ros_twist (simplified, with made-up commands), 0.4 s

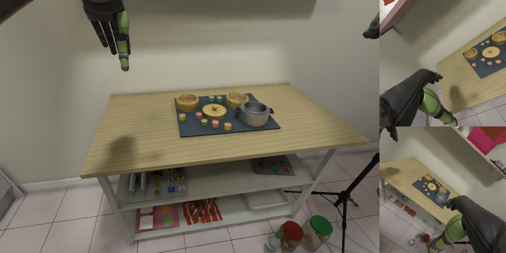R 294 -408 460, 0 4 -100, 100 -4 0, 96, tips 15 -12 123, 21 106 124, 4 106 125, -13 107 122, -28 104 102. L 565 5 389, 0 0 -100, -100 0 0, 96, tips 15 12 123, 21 -106 124, 4 -106 125, -13 -107 122, -28 -104 102. Base. Camera 105 -25 518, 77 -21 -61, -26 -96 0

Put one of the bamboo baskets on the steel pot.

right_twist: {linear: {x: 0.007, y: -0.081, z: -0.108}, angular: {x: 0.35, y: 0.03, z: -0.25}}
right_gripper: {position: 0.096}
right_thumb: {thumb_x: 0.000, thumb_y: 0.000, thumb_z: 0.000}
right_index: {index_x: 0.000, index_y: 0.000, index_z: 0.000}
right_middle: {middle_x: 0.000, middle_y: 0.000, middle_z: 0.000}
right_ring: {ring_x: 0.000, ring_y: 0.000, ring_z: 0.000}
right_little: {little_x: 0.000, little_y: 0.000, little_z: 0.000}
left_twist: {linear: {x: 0.000, y: 0.000, z: 0.000}, angular: {x: 0.00, y: 0.00, z: 0.00}}
left_gripper: {position: 0.096}
left_thumb: {thumb_x: 0.000, thumb_y: 0.000, thumb_z: 0.000}
left_index: {index_x: 0.000, index_y: 0.000, index_z: 0.000}
left_middle: {middle_x: 0.000, middle_y: 0.000, middle_z: 0.000}
left_ring: {ring_x: 0.000, ring_y: 0.000, ring_z: 0.000}
left_little: {little_x: 0.000, little_y: 0.000, little_z: 0.000}
cmd_vel: {linear: {x: 0.000, y: 0.000}, angular: {z: 0.000}}
